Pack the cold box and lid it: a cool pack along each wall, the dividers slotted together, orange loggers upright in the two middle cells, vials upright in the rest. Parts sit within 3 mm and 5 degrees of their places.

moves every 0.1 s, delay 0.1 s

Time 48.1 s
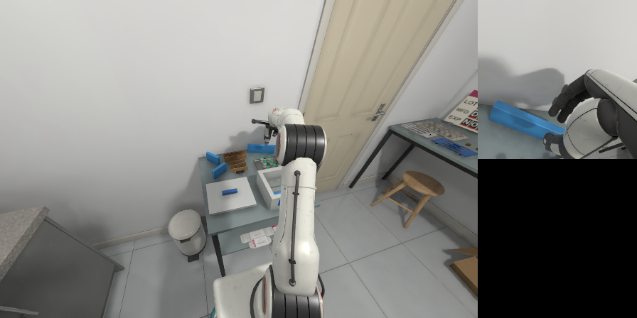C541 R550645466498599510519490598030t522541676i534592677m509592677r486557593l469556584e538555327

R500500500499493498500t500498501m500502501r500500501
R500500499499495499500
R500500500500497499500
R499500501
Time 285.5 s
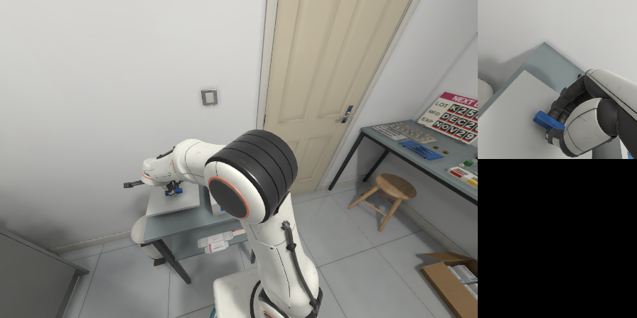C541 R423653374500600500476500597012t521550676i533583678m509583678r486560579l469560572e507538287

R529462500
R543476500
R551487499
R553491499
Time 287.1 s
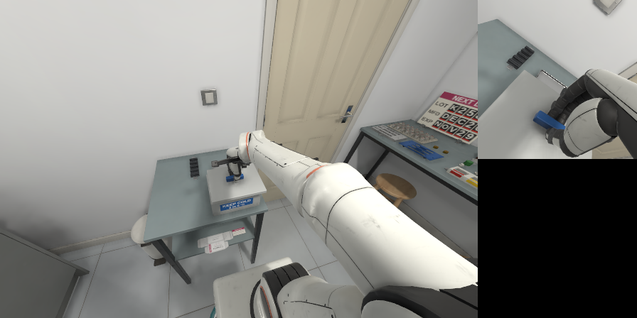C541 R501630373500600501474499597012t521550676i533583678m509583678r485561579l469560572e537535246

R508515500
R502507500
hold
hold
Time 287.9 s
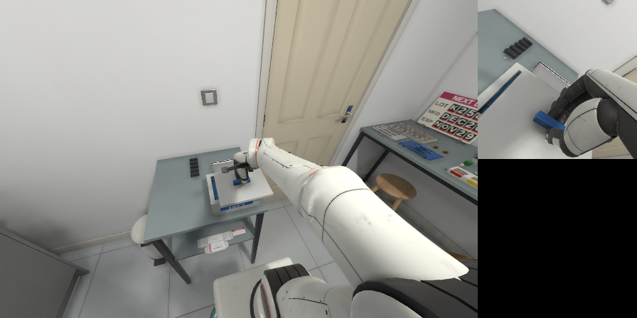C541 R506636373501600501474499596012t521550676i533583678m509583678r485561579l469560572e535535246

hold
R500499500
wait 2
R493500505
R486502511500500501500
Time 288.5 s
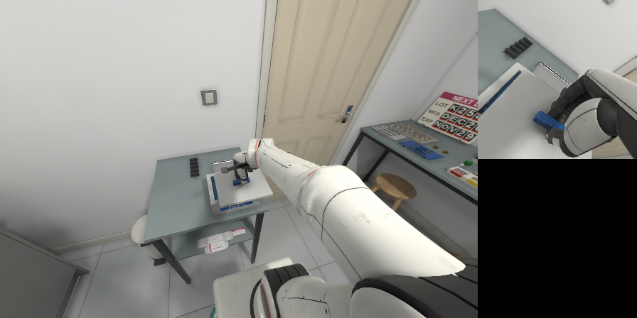C541 R506636374501600501474499597012t521550676i533583678m509583678r485561579l469560572e535535247

R481503515
R480503515500500501500
R482502512
R487501509
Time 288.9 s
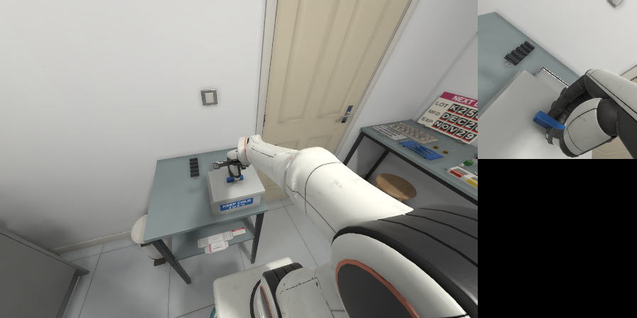C541 R497638380501600500474500597012t521550676i533583678m509583678r485561579l469560572e534533257

R493501505
R498503501
R501504499
R501505499
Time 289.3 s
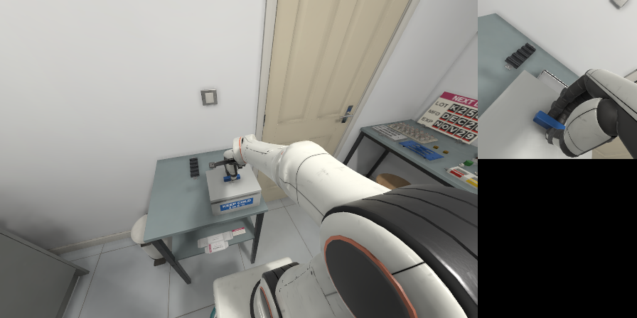C541 R495640382500600501474499596012t521550676i533583678m509583678r485561579l469560572e534533260

R501505500
R500505500
R500504500
R501504499
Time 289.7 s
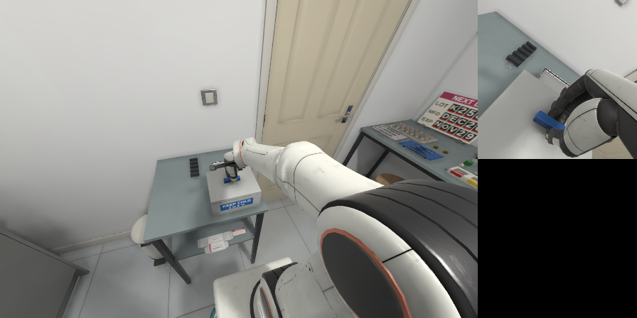C541 R495642382500600501474499597012t521550676i533583678m509583678r485561579l469560572e533533261

R501504499
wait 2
R501503499t501514496i499493498m499493497
R501501499t501500500i500499500m500499500
Rt500499500i500501500m500501500
R501499499t500499500i500502500m500502500
R501491499t500499500i500502500m500502500
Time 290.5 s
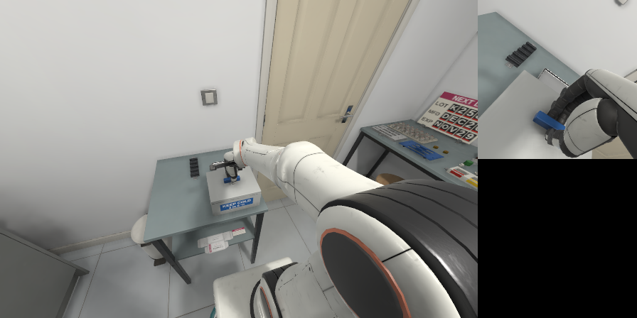C541 R495642382500600501474499597015t521548676i533584678m509584678r485561579l469560572e534533261

R501479499t500498500i500503500m500503500
R502466496t500495500i500505500m500505500r500498505l501498504
R503461490l500499505
R505458483r500497510l500498505
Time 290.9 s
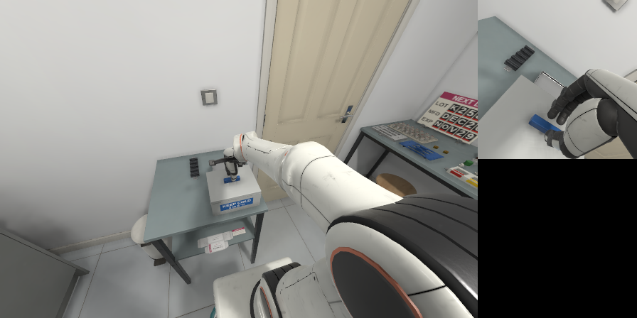C541 R495634381500600501474499597021t521545676i533588678m509588678r485560580l469560573e535533256

R506460476l501498507
R507464476r500500505l501499504
R506469479r500500503
R505476484r500500503l500500502
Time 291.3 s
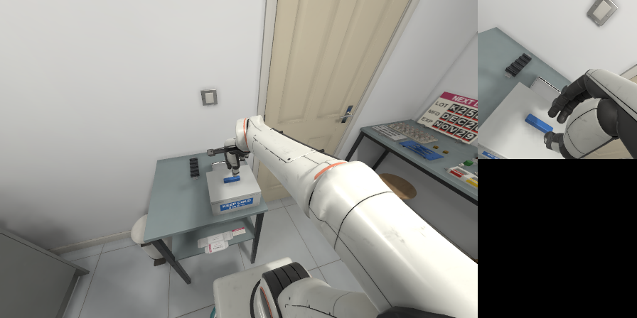C541 R498615372500600502474498597027t521542676i533590678m509590678r485558590l469557581e540537240

R503483488
R502492494r500500502
Rr500500502l501499501
Rl501499501
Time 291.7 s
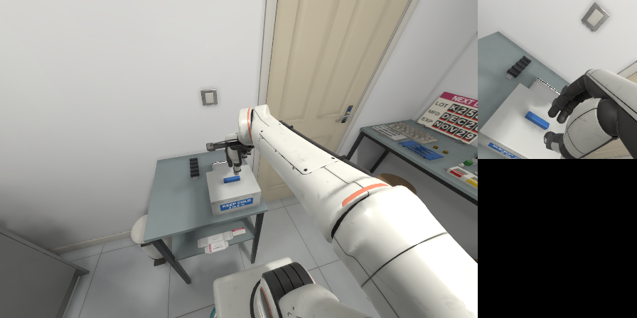C541 R499609367500600502474498597027t521542676i533590678m509590678r486558593l469557583e540539236

Rl501499501
Rl501499501
hold
hold
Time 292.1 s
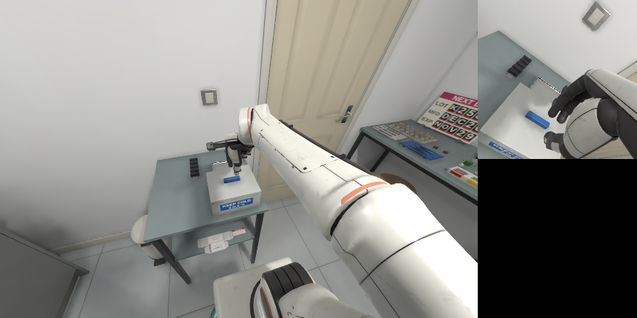C541 R499609367500600501474499597027t521542676i533590678m509590678r486557594l470555584e540538237

hold
hold
hold
hold
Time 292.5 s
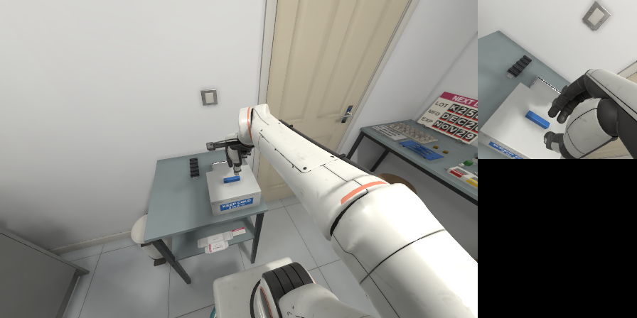C541 R499609367500600501474499597027t521542676i533590678m509590678r486557594l470555584e540538237

hold
hold
hold
hold
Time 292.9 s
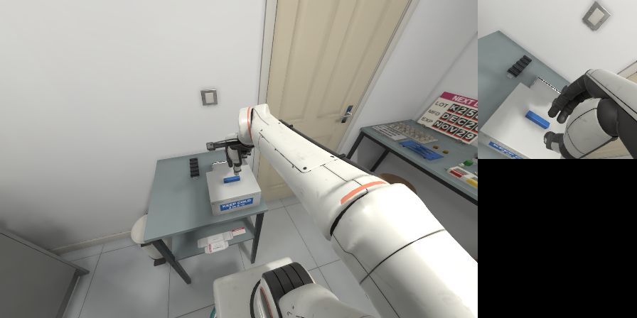C541 R499609367500600501474499597027t521542676i533590678m509590678r486557594l470555584e540538237

done
